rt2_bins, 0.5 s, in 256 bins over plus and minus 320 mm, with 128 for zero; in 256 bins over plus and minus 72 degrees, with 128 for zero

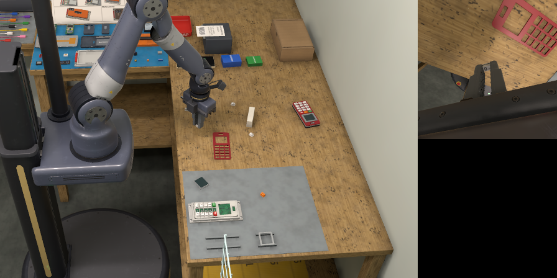R 401 112 67, -1 0 -100, 66 -76 -1, 12. Base. Camera 223 -1339 1410, 11 71 -70, 99 -11 4

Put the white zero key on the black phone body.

0 123 76 129 128 128 100 233 128 128 128
